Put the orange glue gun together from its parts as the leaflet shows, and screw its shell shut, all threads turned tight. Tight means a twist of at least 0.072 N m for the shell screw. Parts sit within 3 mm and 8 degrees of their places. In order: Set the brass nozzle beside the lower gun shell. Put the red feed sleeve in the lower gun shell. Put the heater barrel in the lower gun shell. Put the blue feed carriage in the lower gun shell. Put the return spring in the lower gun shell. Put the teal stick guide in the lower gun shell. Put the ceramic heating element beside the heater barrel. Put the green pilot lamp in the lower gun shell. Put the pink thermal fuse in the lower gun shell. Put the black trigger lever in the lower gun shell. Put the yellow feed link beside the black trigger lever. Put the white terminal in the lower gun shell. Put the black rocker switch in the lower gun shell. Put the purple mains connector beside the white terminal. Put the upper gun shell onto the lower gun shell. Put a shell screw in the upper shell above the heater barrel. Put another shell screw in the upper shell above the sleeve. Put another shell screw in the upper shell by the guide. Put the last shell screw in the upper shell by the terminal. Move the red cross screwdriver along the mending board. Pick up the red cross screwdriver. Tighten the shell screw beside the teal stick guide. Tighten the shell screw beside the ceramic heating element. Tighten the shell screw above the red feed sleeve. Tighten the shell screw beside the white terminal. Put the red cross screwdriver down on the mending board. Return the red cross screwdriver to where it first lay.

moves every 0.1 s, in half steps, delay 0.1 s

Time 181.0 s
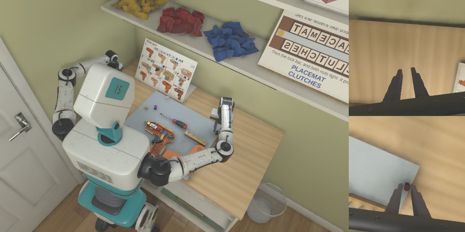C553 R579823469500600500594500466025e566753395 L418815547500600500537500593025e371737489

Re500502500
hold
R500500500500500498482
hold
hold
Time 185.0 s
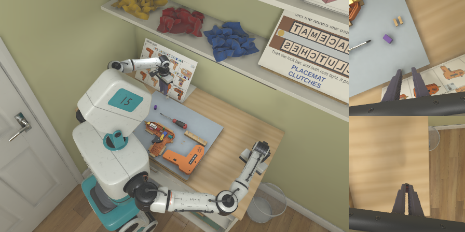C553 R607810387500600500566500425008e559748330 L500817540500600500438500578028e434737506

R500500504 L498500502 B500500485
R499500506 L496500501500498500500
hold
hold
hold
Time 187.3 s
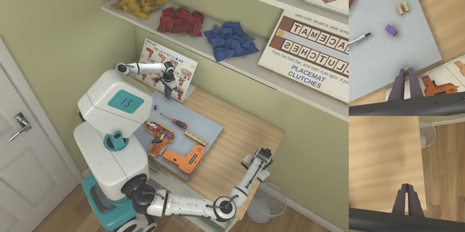C553 R607810384500600500564500423008e558748327 L502826539500600500439500579012e437741506

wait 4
L498500500
hold
hold
hold
L500490500
L500478498
L496460481500506500500
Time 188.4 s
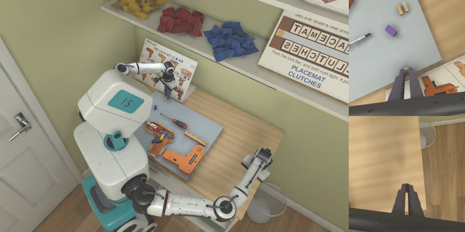C553 R607810384500600500564500423008e558748327 L502825539500600500439500579012e436740507

L493450459500514500500
L489462428500526500500
L484482401498536500500
L482496387498542502500
L483498381498544502500
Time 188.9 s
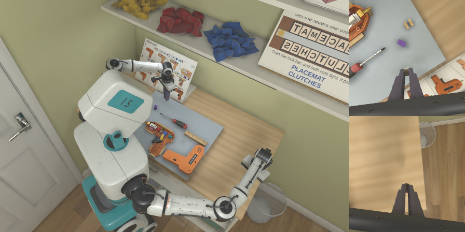C553 R607810384500600500564500423008e558748327 L499816522501600501457499591012e425733509

L483500379498544502500e486486500
L483500379498544502500e492486499
L483502379498544502500e502490498
L483502381498544502500e515490496
L483500379498544502500
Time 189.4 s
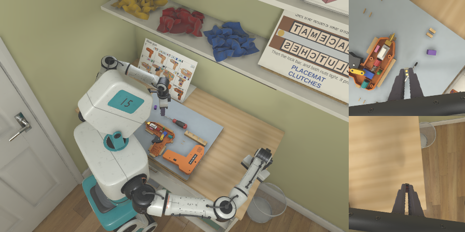C553 R607810384500600500564500423008e558748328 L494816489500600501498499600012e424730509

L483500379498544500500
L483500379498544500500
L483502381498544502500
L484502385498542502500
L483502391498540502500e566490474
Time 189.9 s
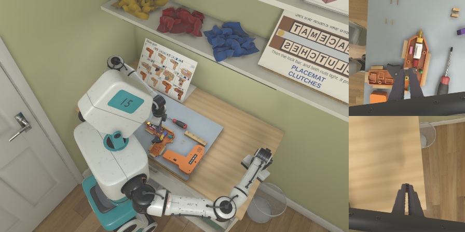C553 R607810384500600500564500423008e558748328 L489816457500600501538499592012e438728504

L486504416498532500500e556488473
L493506443498520500500e538500483
L496514471498510500500e519510494
L499518490e510510497
L500512498
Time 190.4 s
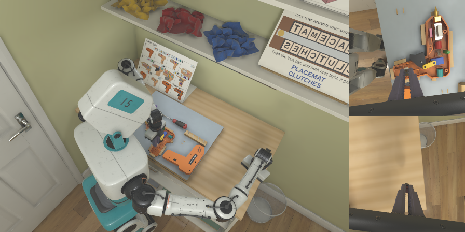C553 R607810384500600500564500423008e558748328 L486819440500600500557499582012e448728500

L500504500
hold
hold
L502510500
L502518498
L502520498
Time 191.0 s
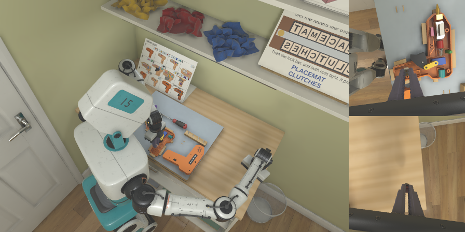C553 R607810384500600500564500423008e558748327 L486821440500600500557500582012e448729500

L502516500
L500514502498500500500
L500510500
L500510500
L500510500
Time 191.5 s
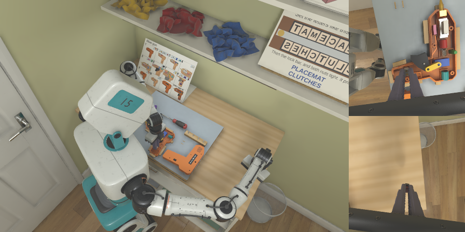C553 R607810384500600500564500423008e558748327 L487825440500600499557500582012e449732500

hold
hold
L500502500500500500510
L500502500500500500506
hold
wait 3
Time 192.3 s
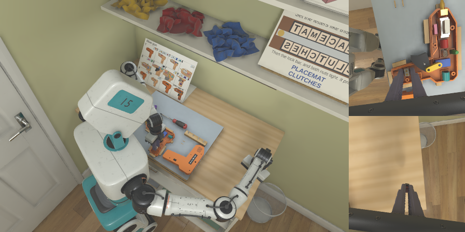C553 R607810384500600500564500423008e558748327 L487826440500600500557500582019e449732500

L500498500
R494500503 L500490500
R481500510500498500500 L500478502
R455500523500496500500 L499462508
R429500537500496500500 L498454518500496500524
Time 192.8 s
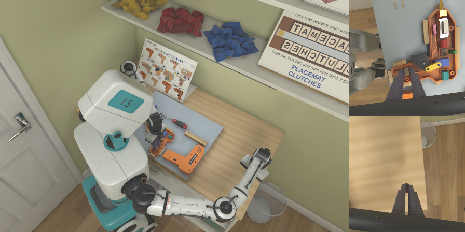C553 R604810385500600500565500424008e557749326 L486823440500600500557500582018e447730501

R409500547500494500500 L496468546500490502500
R401500552500494500500 L496486578500486502500e434492526
R396500556500492502500e500502512 L495498604500484500500e420502528
R392500557500492502500e503500523 L494500614502480500500e414508530
R392498557500492502500e502502532 L491500620502478500500e417512522
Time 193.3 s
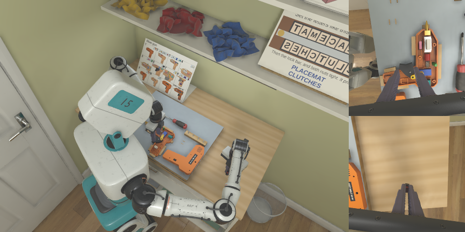C553 R579810399501600500569499428008e558750328 L486817459500600499547501588042e429729507

R392500557500492502500e501506540 L491500620502480500500e424508515
R394500555502494502500e500508546 L493500620502480500500
R394500555502494502500e499504556 L493500620502480500500
R394500555500492502500 L493502620500478500500
R394500555500492502500 L493502620500478500500
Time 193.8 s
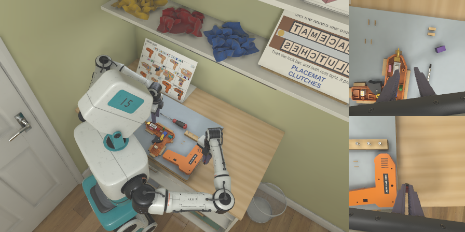C553 R550811414500600500574500433008e558751342 L484817492500600499529501596042e412732510

R394500555500492502500 L494500610502482500500
R394500555500492500500 L495498592502484500500e492502501
R394500555502492500500 L496498562502490500500e500494500
R394500555502494502500 L498500532502494500500e502498500
R394500555500494502500 L500502512
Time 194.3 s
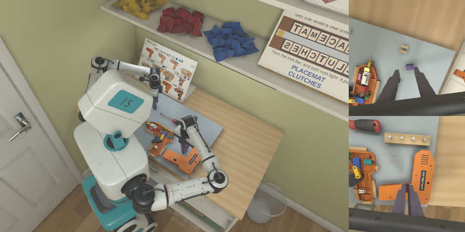C553 R521810429501600500579499438008e552752365 L482817516500600499515501599042e409733510

R396500556500492500500
R405504551502492500500 L500500500
R420508542502494502500
R446514528
R472518515502498500500
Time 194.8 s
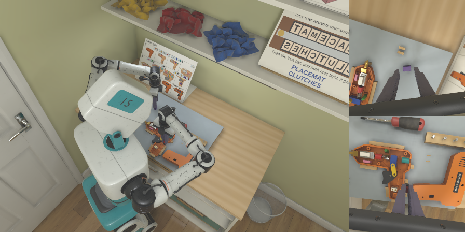C553 R496812443500600499582500443008e540753384 L482817517500600499514501599042e409733510

R489512505
hold
hold
hold
R502510500 L500506502
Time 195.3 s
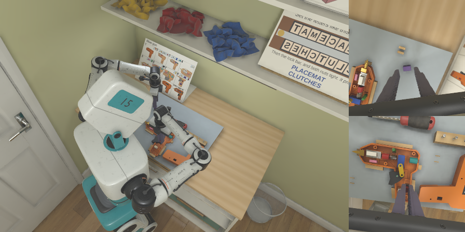C553 R494814444500600500582500443008e539754384 L482817516500600499514501599042e409733510

R502520500 L498516502502500500500
R502524502 L498530500
R502522502 L500538500
R500520500 L500532500
R500516500 L500520500
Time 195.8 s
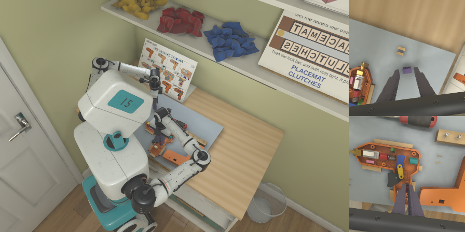C553 R494819444500600500583500443008e539757384 L482824517500600500514500599042e410736511

R500512500 L500508500
R500510500
R500510500
R500510500
R500510500
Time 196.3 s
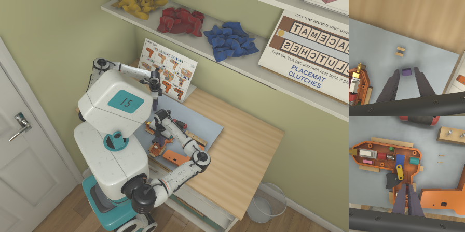C553 R494822444500600500582500443008e539759384 L482825517500600500514500599042e411736511

R500508500
hold
hold
L500500500500500500479
hold
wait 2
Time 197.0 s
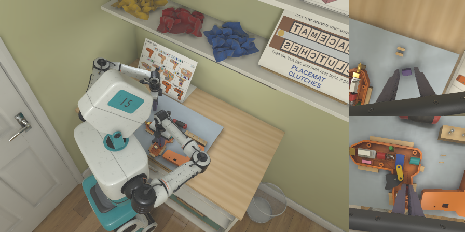C553 R494823444500600500582500443008e539759384 L482825517500600500514500599038e410736511

hold
hold
hold
L500500500500500500496
hold
hold
hold
R500502500
hold
hold
R500502500500500500507
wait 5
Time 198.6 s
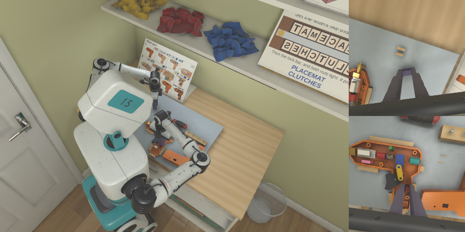C553 R494824444500600500582500443015e539759384 L482825517500600500514500599025e410736511

R500492500 L500494500
R500482500 L500486500
R502468498 L501470490500498500500
R506458497e508472497 L501454472500490500500
R528462489 L503454446500480500500
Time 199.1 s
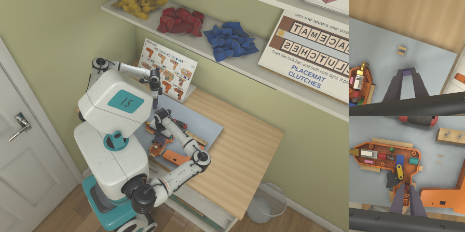C553 R495817444500600500582500443015e540756383 L482819514500600500511500599025e409734510

R557480481500502500500 L502472418500468500500
R586496470500506502507 L505490396498460502500e514482498
R606500461498506502500 L506498386498458502500
R616500458498506500500 L504500384498456500500
R618500458500506498500 L505500382500454500500
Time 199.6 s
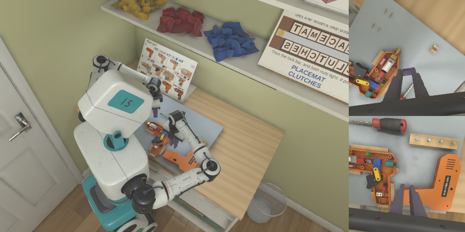C553 R518815435499600500580500440019e550754367 L483815487500600501476499597025e414730510

R620500459500506498500 L505500382498454500500
R620500457500506500500 L505500382498456500500e568480486
R618500456498506500500 L504500384498456500500e575476481
R618500456498506498500 L504500384498454500500
R620500459500506498500e510490449 L504500384498454500500
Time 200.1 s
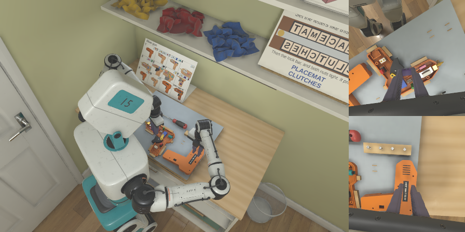C553 R551815423499600500577500436022e556753349 L484815455500600501438500579025e434725505

R620500459500506498500e508486455 L504500388498456500500
R620500457500506498500 L504502406498464500500
R618500458500506498500 L502506432498474500500
R612502460500506500500 L501512462498484500500
R603502463500506498500 L500516484
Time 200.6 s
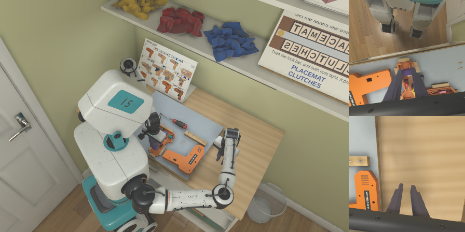C553 R583815411499600500573501432022e558751341 L485817433500600500418500558025e452723496

R580500472498504498500 L500514496
R548498484
R523500495 L500502502
hold
hold
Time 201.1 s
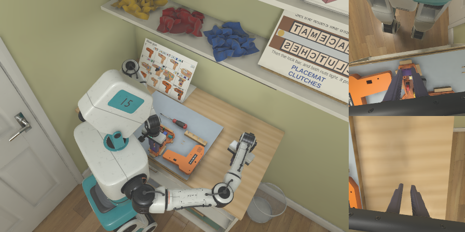C553 R595815407499600500572500430022e557751342 L485818432500600500418500557025e453724496

hold
hold
L500510500500498500500
L500518498
L500520498
